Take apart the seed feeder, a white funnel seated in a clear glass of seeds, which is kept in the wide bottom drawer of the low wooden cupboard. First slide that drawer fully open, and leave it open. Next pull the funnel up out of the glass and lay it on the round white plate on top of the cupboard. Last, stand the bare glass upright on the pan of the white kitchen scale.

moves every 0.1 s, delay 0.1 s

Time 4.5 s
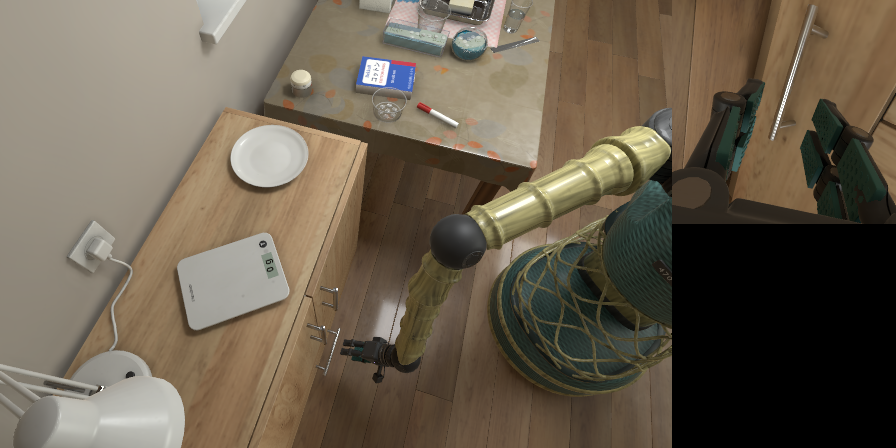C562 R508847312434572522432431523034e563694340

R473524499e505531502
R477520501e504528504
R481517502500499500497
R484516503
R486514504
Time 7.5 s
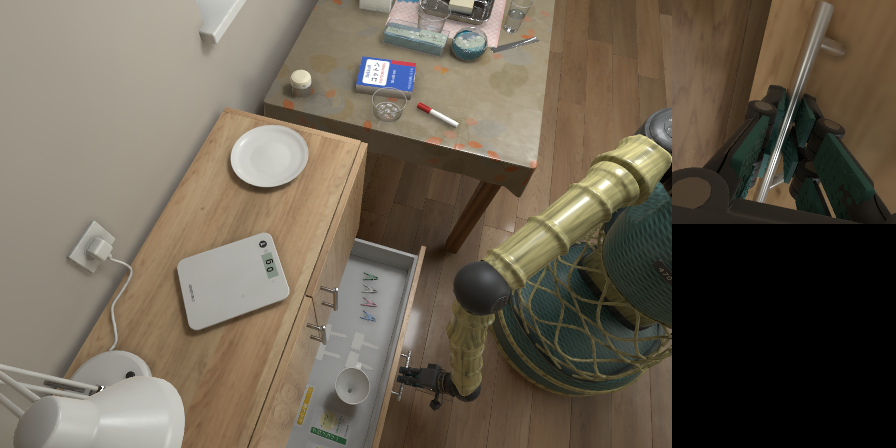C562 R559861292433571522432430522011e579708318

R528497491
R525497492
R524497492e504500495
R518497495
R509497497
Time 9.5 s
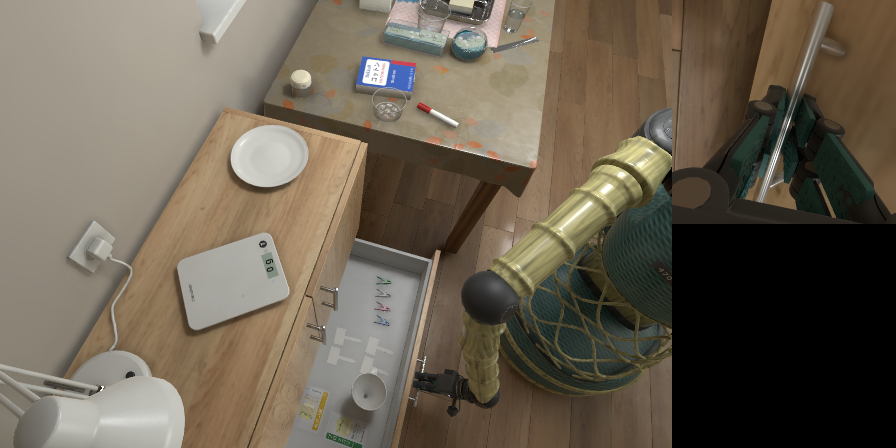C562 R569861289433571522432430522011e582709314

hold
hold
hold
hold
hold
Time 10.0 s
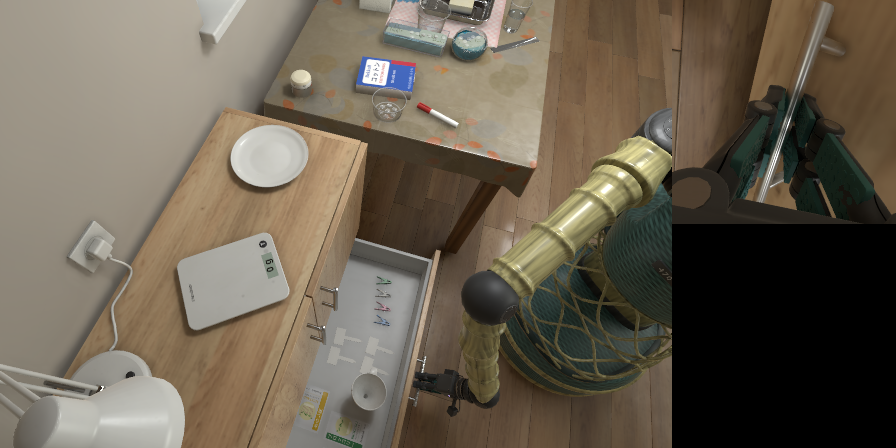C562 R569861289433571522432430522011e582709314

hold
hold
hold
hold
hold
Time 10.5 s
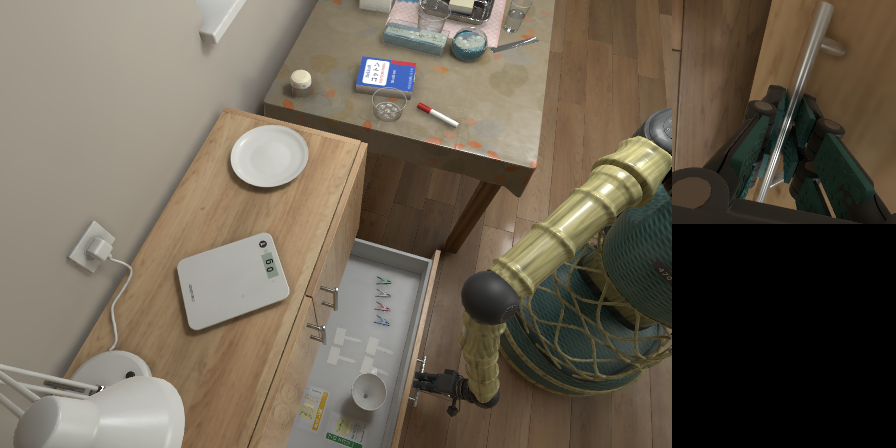C562 R569861289433571522432430522011e582709314

hold
hold
hold
hold
hold
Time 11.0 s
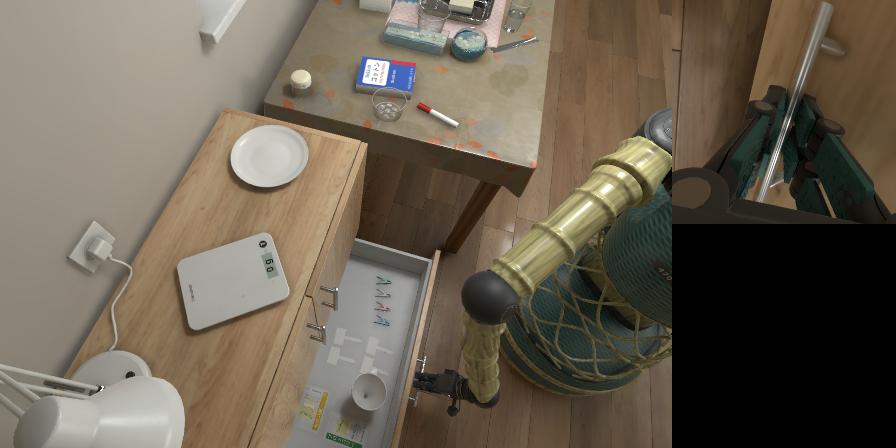C562 R569861289433571522432430522011e582709314

hold
hold
hold
hold
hold
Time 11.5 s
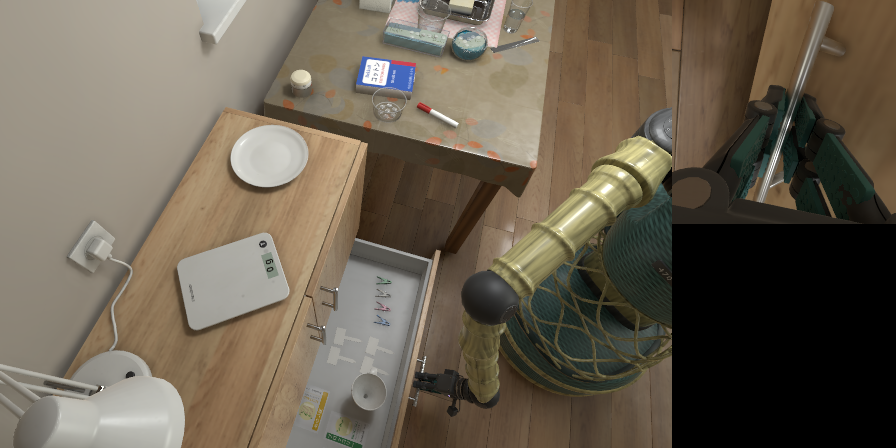C562 R569861289433571522432430522011e582709314

hold
hold
hold
hold
hold
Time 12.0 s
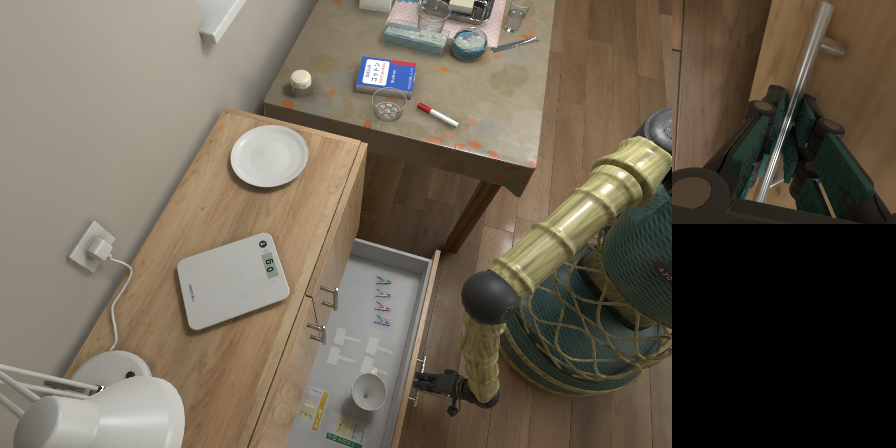C562 R569861289433571522432430522011e582709314

hold
hold
hold
hold
hold
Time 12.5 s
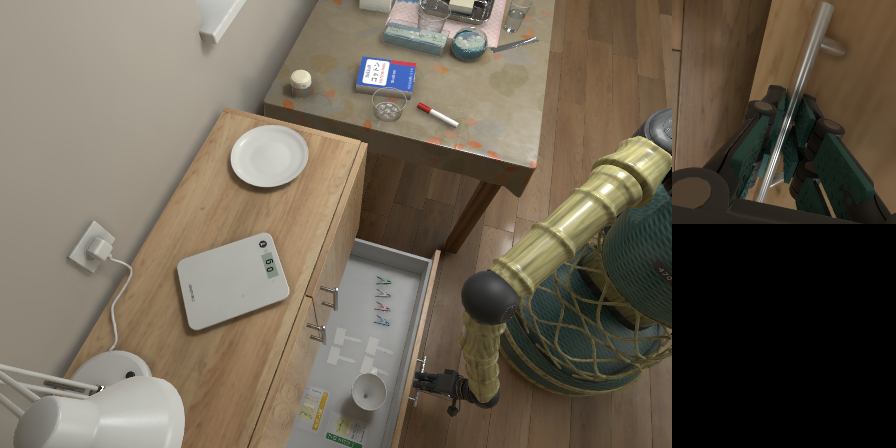C562 R569861289433571522432430522011e582709314

hold
hold
hold
hold
hold
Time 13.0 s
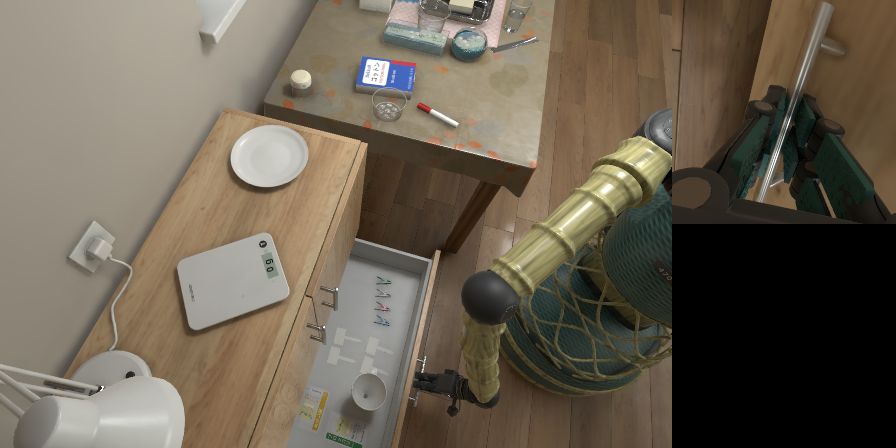C562 R569861289433571522432430522011e582709314

hold
hold
hold
hold
R508498497499500499525
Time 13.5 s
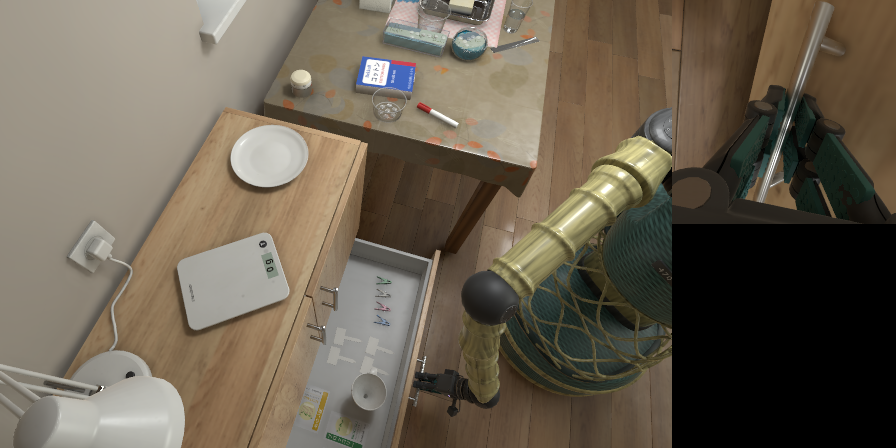C562 R569861289433571522432430522011e582709314

hold
R506498498
hold
hold
R506490498
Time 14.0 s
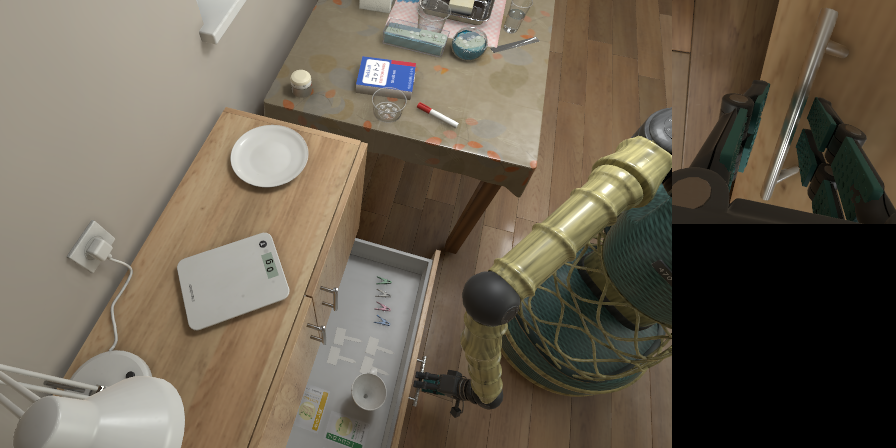C562 R571860288434572521432430523036e582708314

R516476495
R518467494499503500500
R513466496498509499505e492474502
R506464499497514498500e487472509
R501460500496517498507e484470514
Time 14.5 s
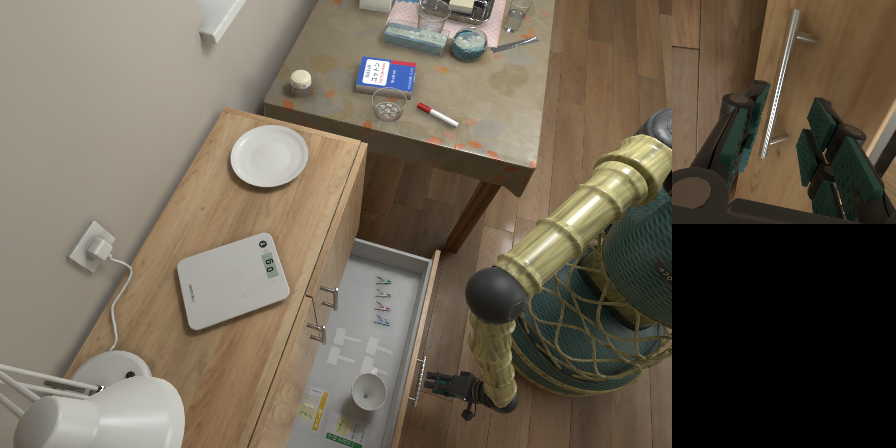C562 R578844286438574526434433533042e579695313

R498458500495519499500e484470516
R495460498495519499503e485470517
R489465496495518498500e485475519
R483471493495518498503e486481520
R479479491495518498500e487489517
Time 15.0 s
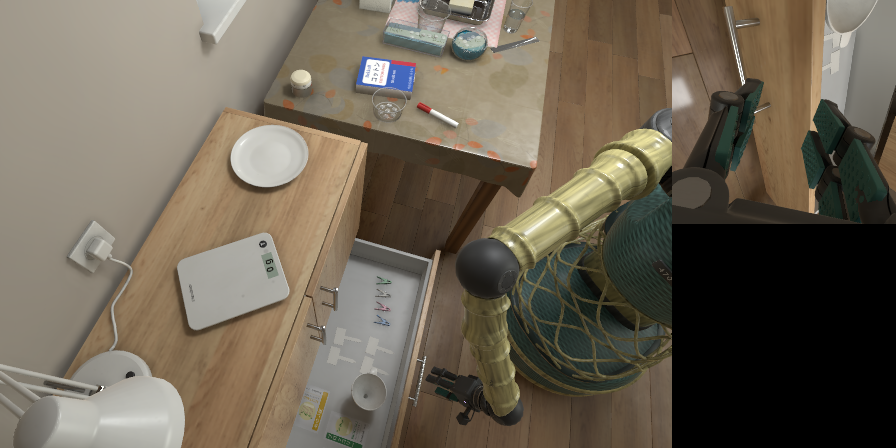C562 R573822283452579538450440562050e570680323

R476486489495519499500e491496515
R472494487495518498500e492504514
R466498484495518498505e493508514
R463500483495518499500e495515510
R462502482495517499503e497515508
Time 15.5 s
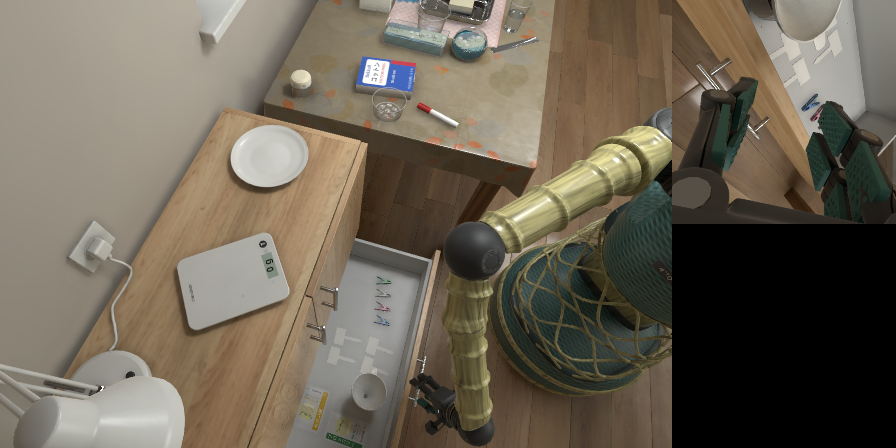C562 R558820276468584544471447580055e567683331

R462503481494517499500e498518507
R461501481494517499500e500518503
R461502482495517499500e502522501
R461502481495517499504
R465503484495516499500
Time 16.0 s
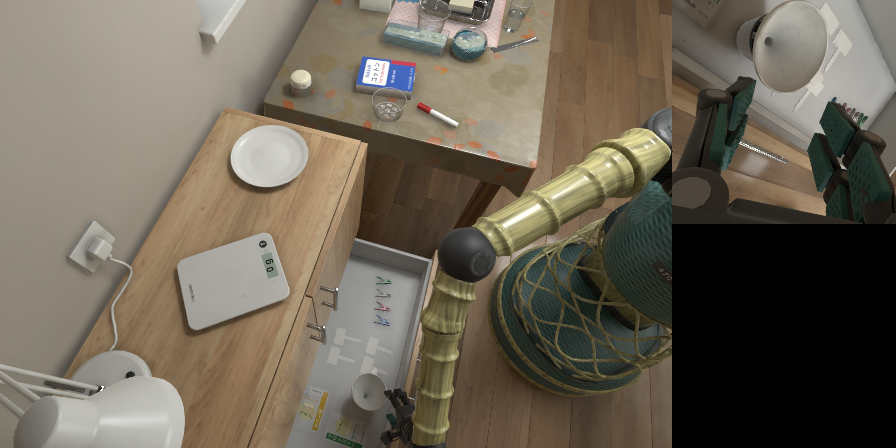C562 R536821266485589544498455589062e567694331

R471501486495513500500
R482501491497508500500
R494501496
hold
R500499500
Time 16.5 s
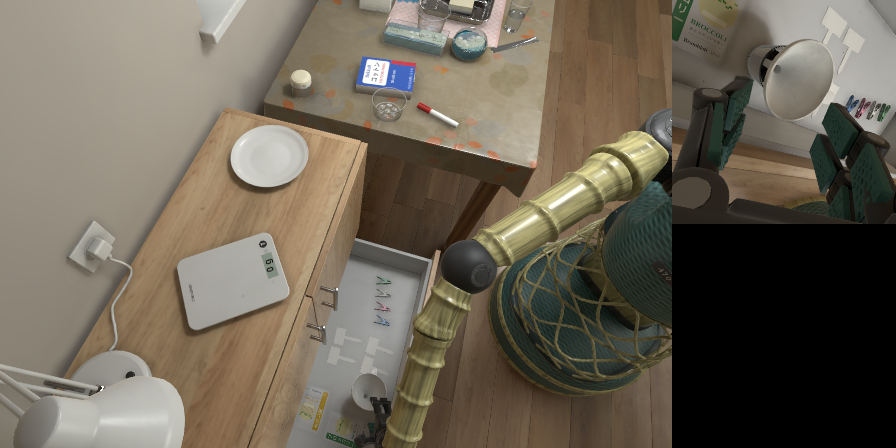C562 R528822262492591542510459591062e570700329

hold
hold
hold
hold
hold
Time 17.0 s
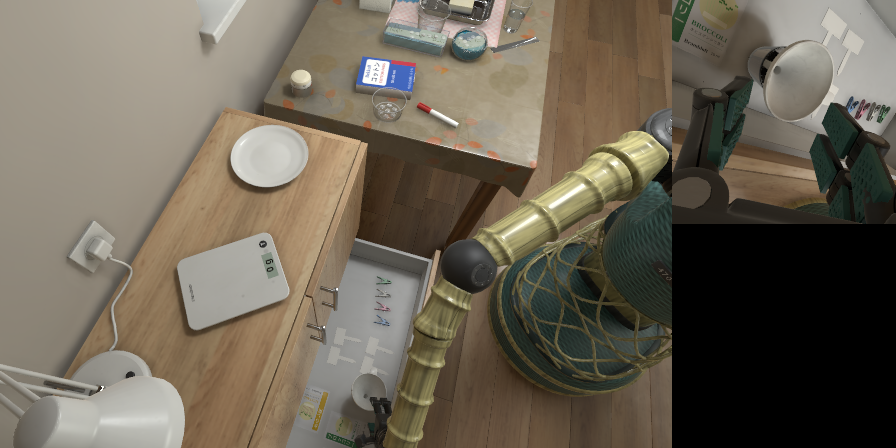C562 R528822262491591542510459591062e570699329

hold
hold
R496514501500500499494
R492529502500500499487e511532494
R492536504501500498500
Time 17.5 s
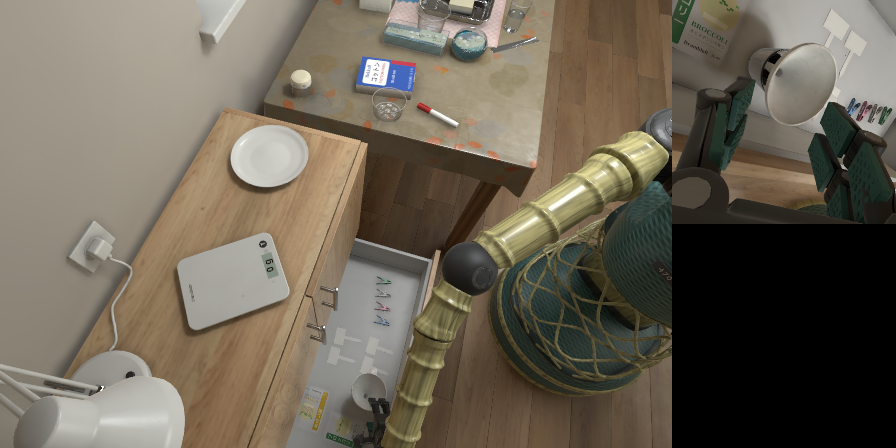C562 R526828263493591542509459591049e572706327

R493534506501500499497
R495530507500500500500
R496527509500500500497
R498524509
R499521508
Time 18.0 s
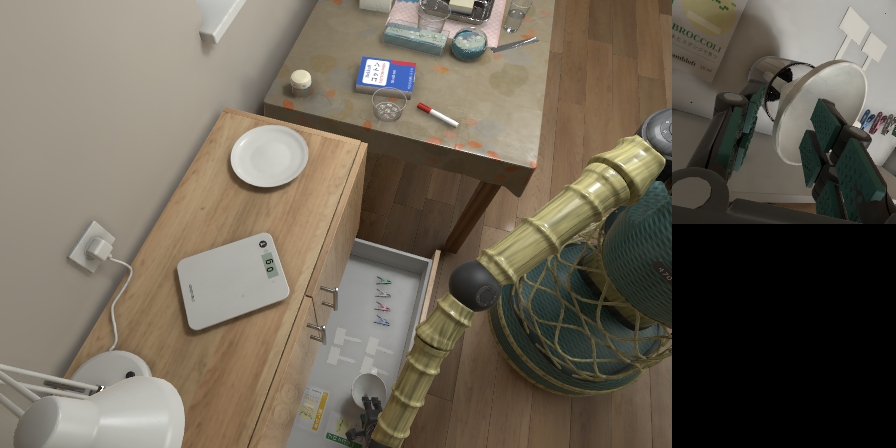C562 R524844267495590543509458590042e580721324

R499512506
hold
hold
R500500500500500500460
R500500500500500500460
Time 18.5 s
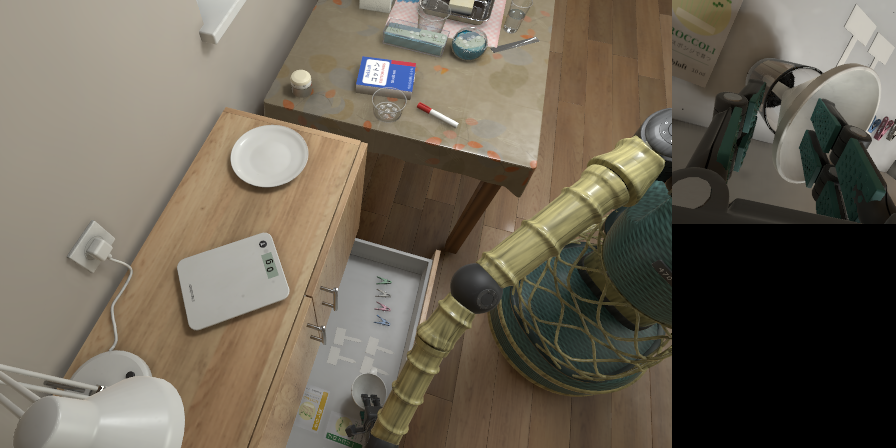C562 R523847268494590543509458590042e580724324

R500500500500500500460
hold
hold
hold
R500499500500500501464
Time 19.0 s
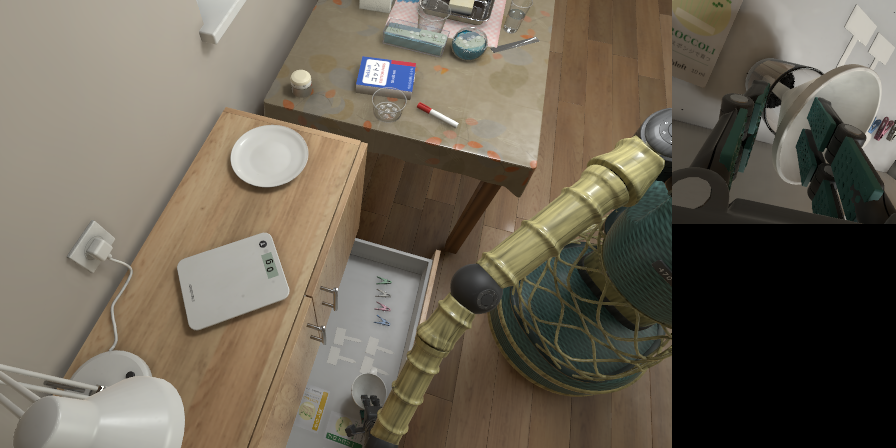C562 R523847268494590543509458590014e581724324

hold
hold
hold
hold
hold
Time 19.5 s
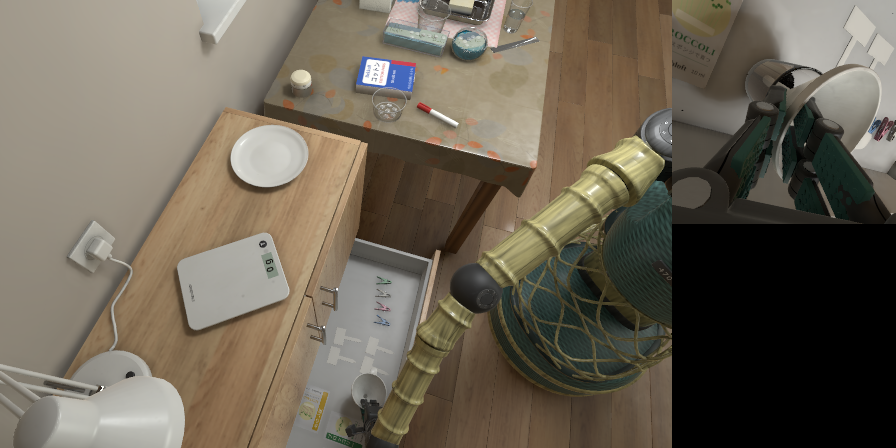C562 R523847268493590543509458590010e580723324

hold
hold
hold
hold
hold
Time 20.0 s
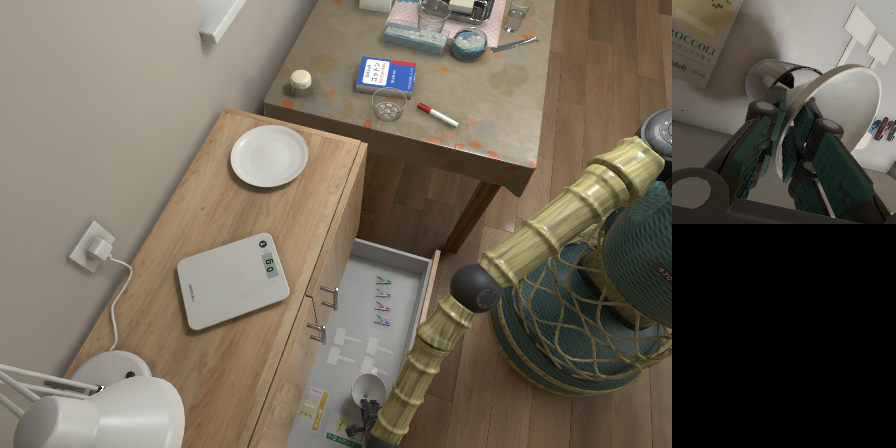C562 R523847268493590543509458590010e580723324

hold
hold
hold
hold
hold
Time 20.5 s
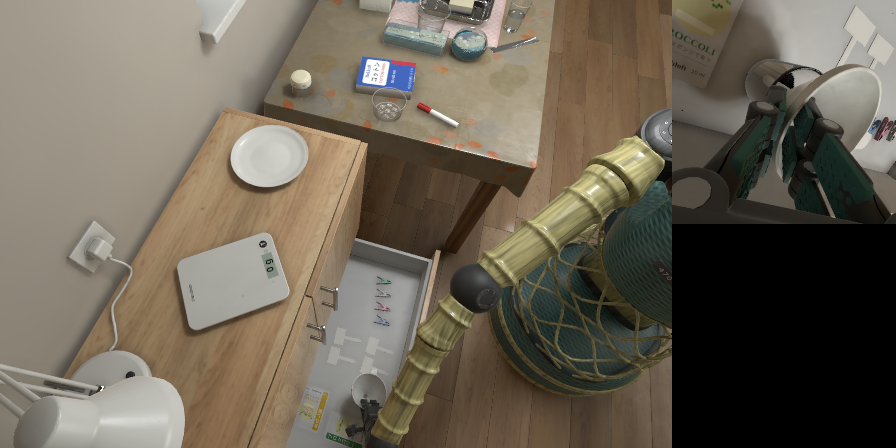C562 R523847268493590543509458590010e580723324

hold
hold
hold
hold
hold
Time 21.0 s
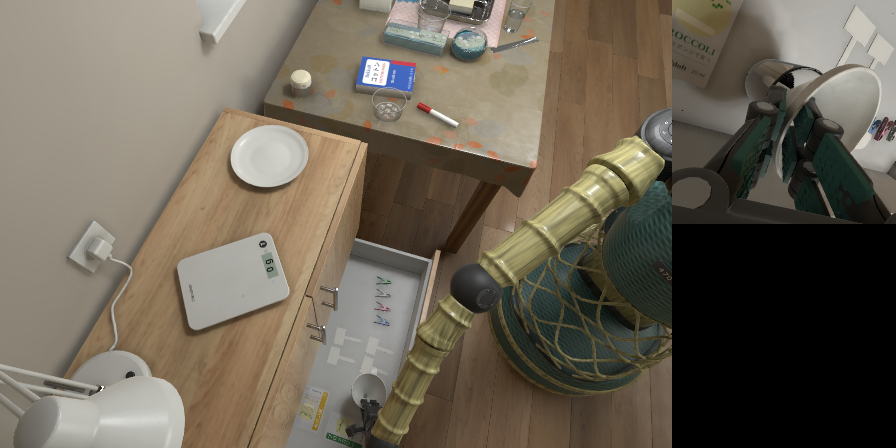C562 R523847268493590543509458590010e580723324

hold
hold
hold
hold
hold
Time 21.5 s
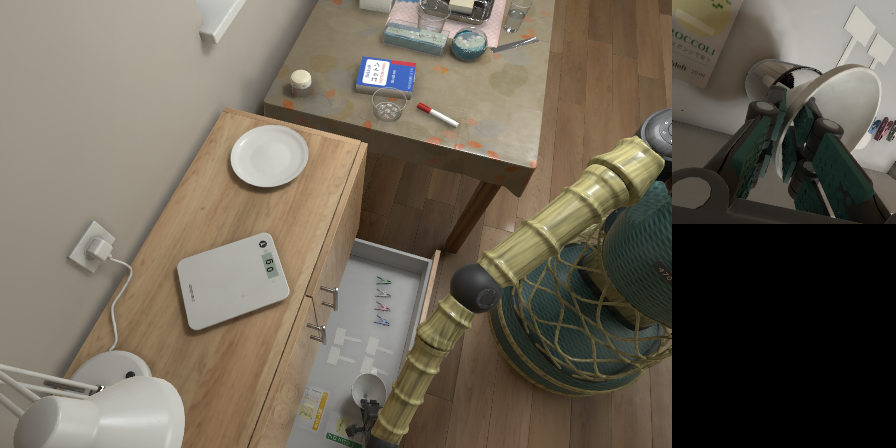C562 R523847268493590543509458590010e580723324

hold
hold
hold
hold
R500482500e487483510
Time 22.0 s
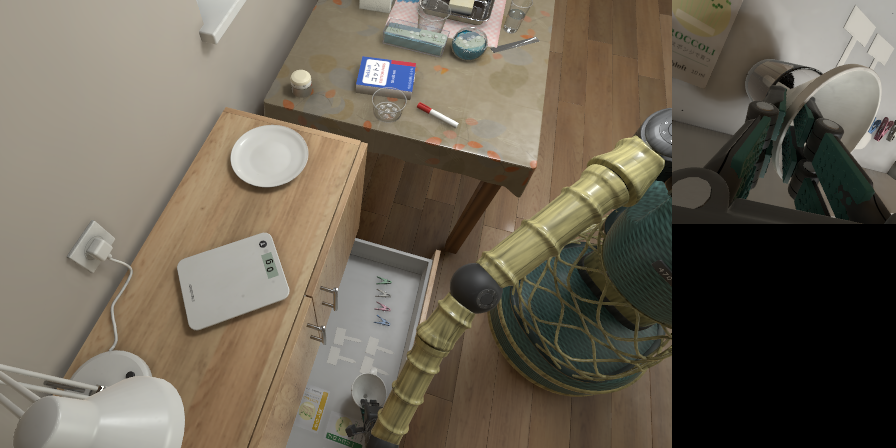C562 R523847268493590543509458590010e580723324

R500462500e475464516
R499448500e473453517
R501446501e477451517
R501445505e478453519
R501445509500500498500
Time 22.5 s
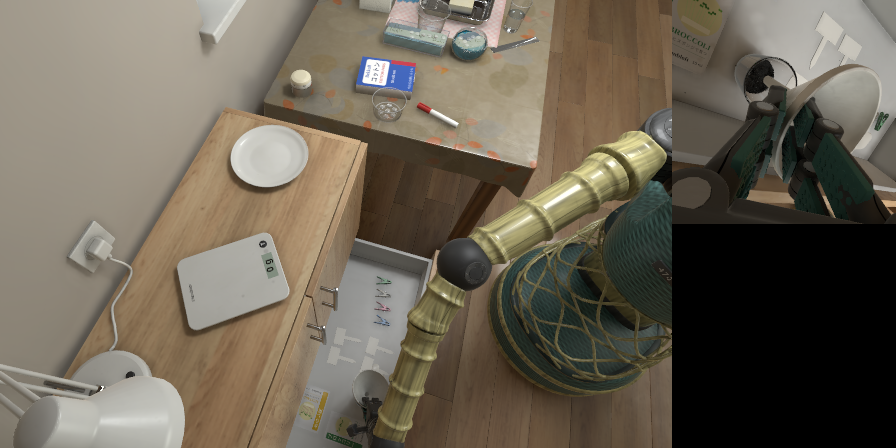C562 R524822269492590542509458591010e567699334

R502450513502496495500
R503455516505492493500e489466516
R503456521506490491500e489470519
R504452524506490491500e489467523
R504450526506490491500
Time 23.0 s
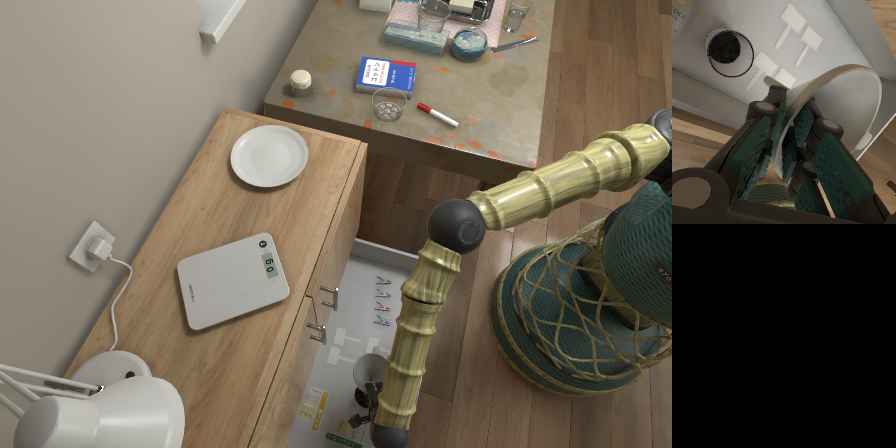C562 R525796279497588547491453588010e559678347

R504450527506490492500
R504452527506490492500e494466525
R504451527506490491500e495469525
R504450527507490491500e497469524
R504450527507490492500e499468523
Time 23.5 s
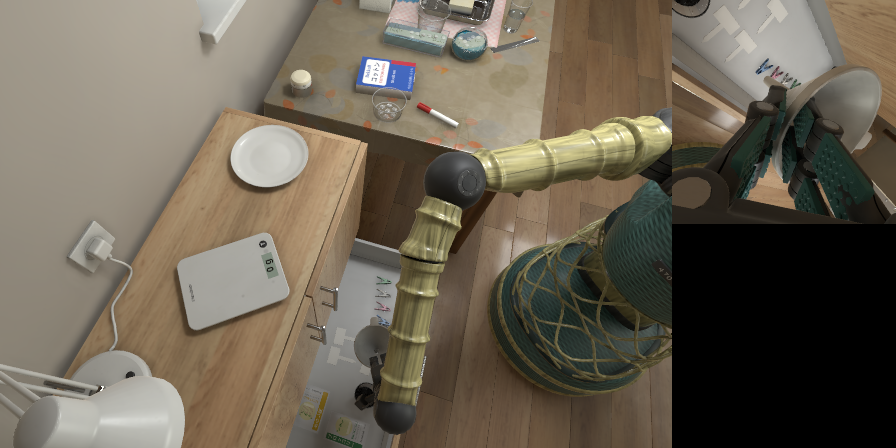C562 R528769294500584555467448579010e556658361

R504451527506490492500e500469523
R504451528506490491500e501470524
R504450527507490491500e503469523
R505451526507490492500
R504451527506490492500e510458514
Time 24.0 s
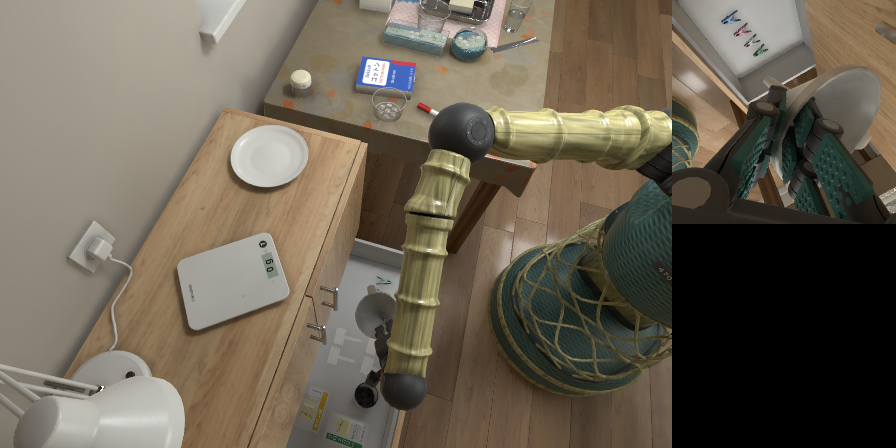C562 R531740310500577564443448563010e558641374

R504451527506490492500e516448508
R505450527506490492500e520447506
R505450526506490492500e523448505
R504450527506490491500e526448504
R504450526507490491500e527450504
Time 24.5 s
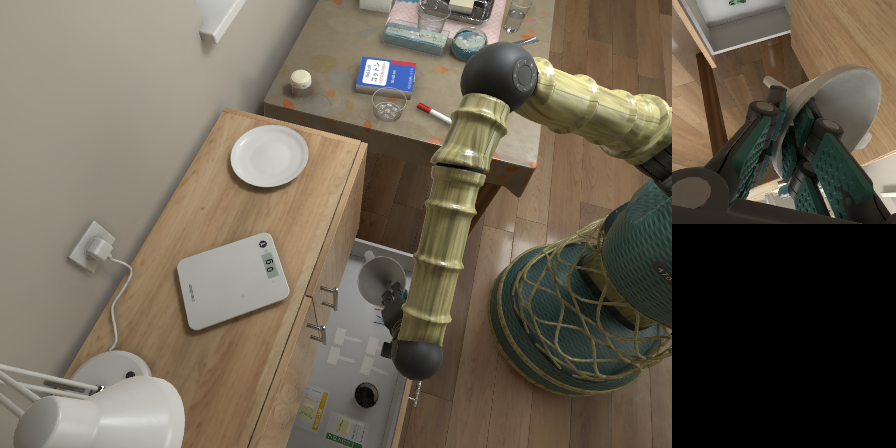C562 R533716323499572570426452548010e569612379

R504450526507490492500e530451503
R502451527506490492500e533452502
R498453529507489491500e533457503
R494456529508487490500e533462501
R489462530508487489500e527470504
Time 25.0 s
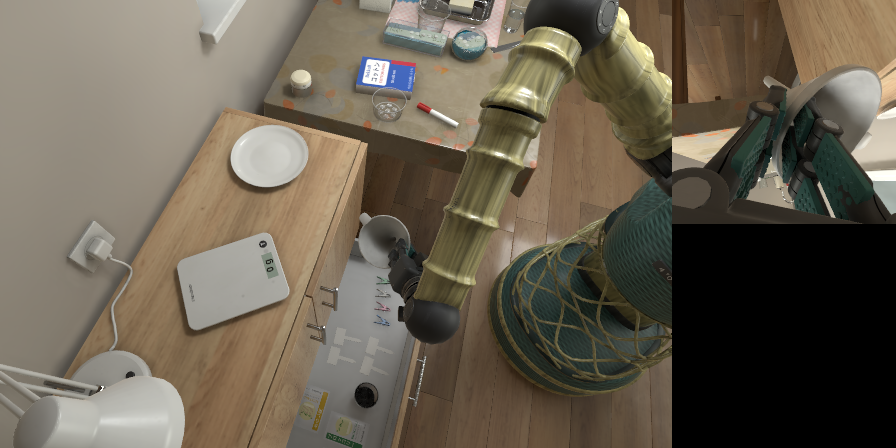C562 R533691339494564577411462525009e586588382

R485467530507487490500e524474501
R476472533506488491500e517482507
R469476534506490493500e506493516
R462484535505491493500e497502519
R458491535505490493500e492507517
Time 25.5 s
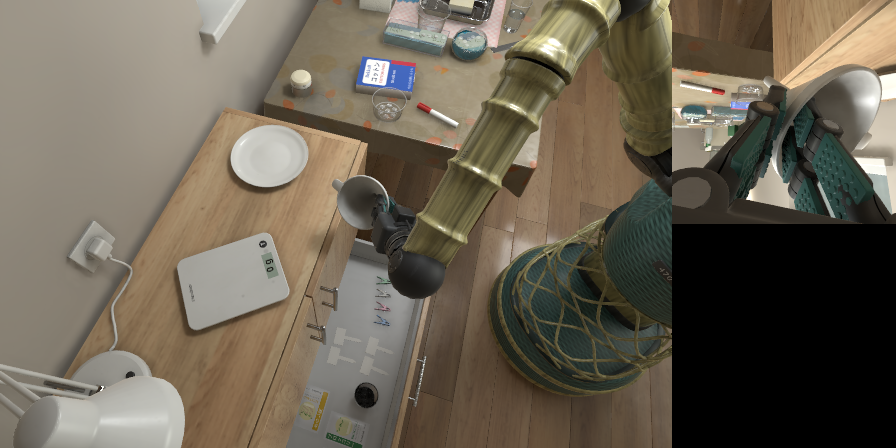C562 R519677357489557581403477503009e592581388

R455497532506490494500e489512513
R454502530506490494500e486515509
R453507528505490494500e485516507
R453507528504490494500e485516507
R453507528505490494500e484518506
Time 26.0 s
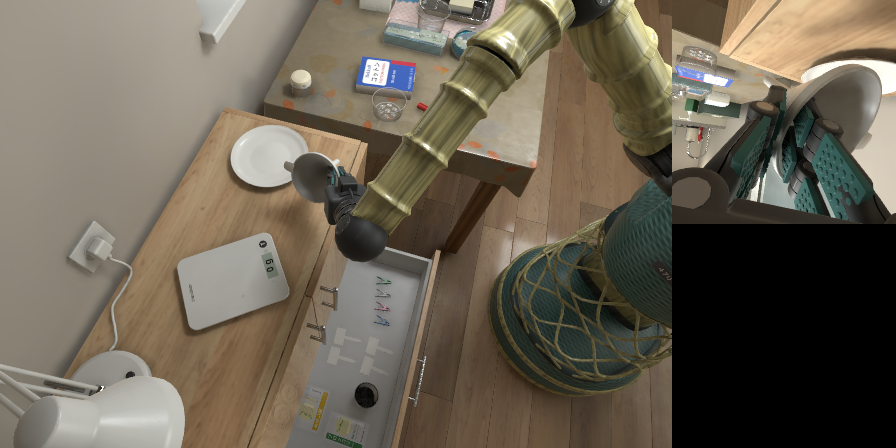C562 R494678374482552583402490485009e584590394

R452507528505490494500e484519506
R452507527505490494500e485520505
R454506527504491494500e486519504
R461505524504492495500e488517503
R470505518503493497500e491513503
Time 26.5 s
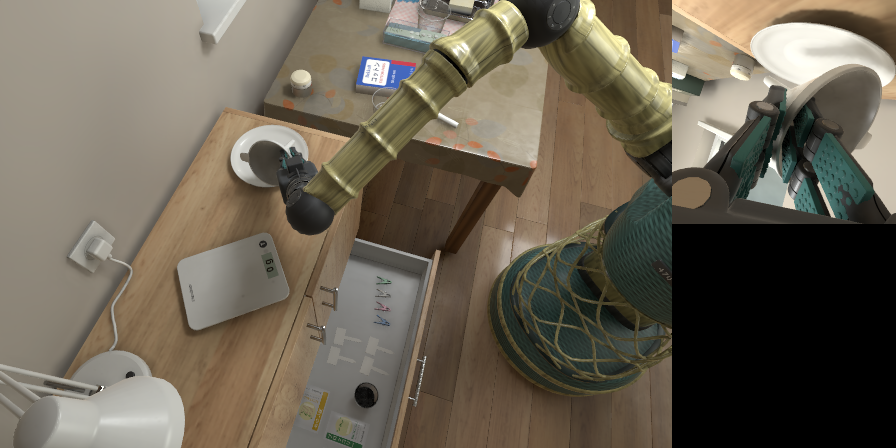C562 R470682389475549584405504470009e576600396

R484502509e495507502
R495499502501498500500
R500498499
hold
hold
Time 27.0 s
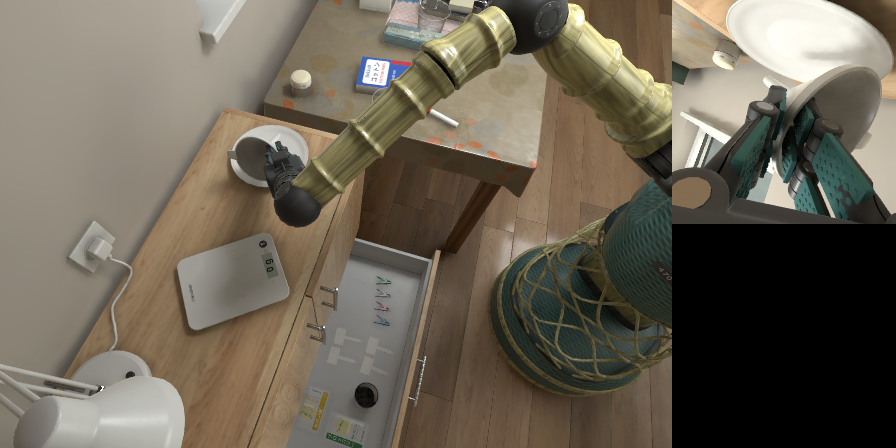C562 R465683392472547584406506466010e575602397

hold
hold
hold
hold
hold
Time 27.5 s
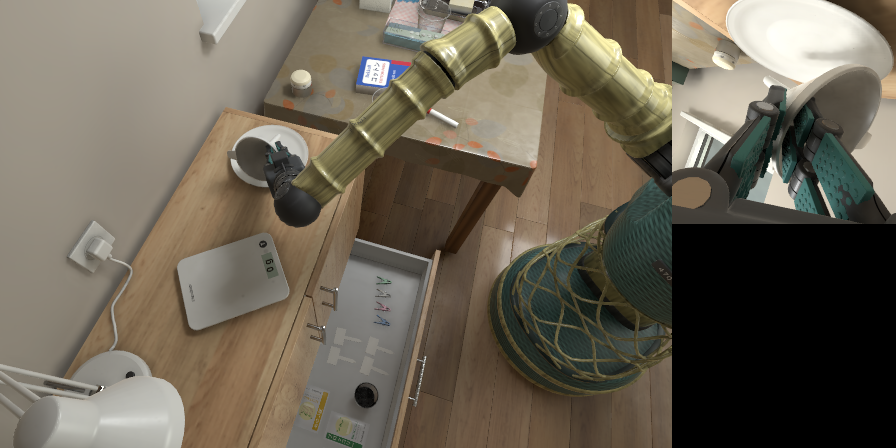C562 R465683392472548584406506466010e575602397

hold
hold
hold
hold
hold
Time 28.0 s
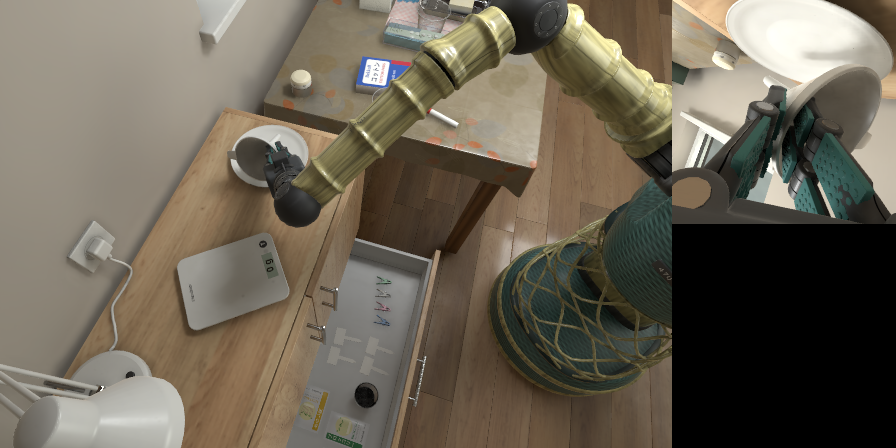C562 R465683392472548584406506466010e575602397

hold
hold
hold
hold
hold
